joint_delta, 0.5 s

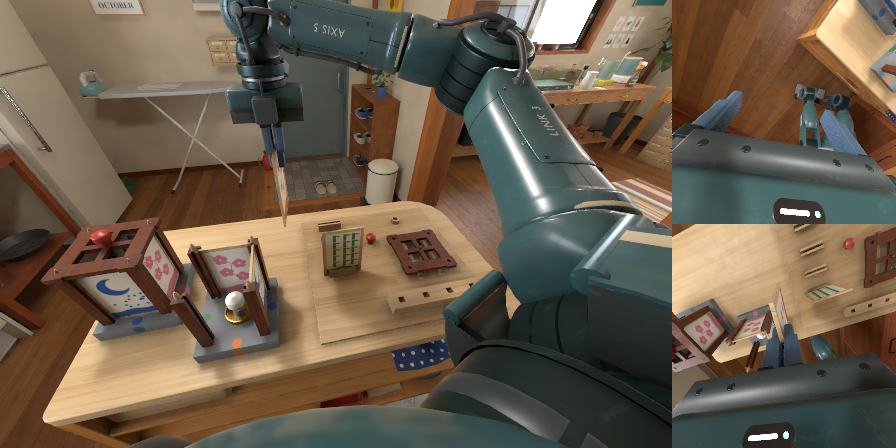R joints 115 36 -98 80 -71 100 74, 512 -206 324, -1 -1 -100, -49 -87 1, 4. L joints -5 116 23 109 120 -97 27, 352 385 342, 0 0 -100, 0 -100 0, 110. Torso joints 390. Base. Head -35 40. Camera 99 -49 528, 63 -44 -64, -57 -82 0

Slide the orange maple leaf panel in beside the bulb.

R503392582573546512198496 L500501501500501500500500 B500500500
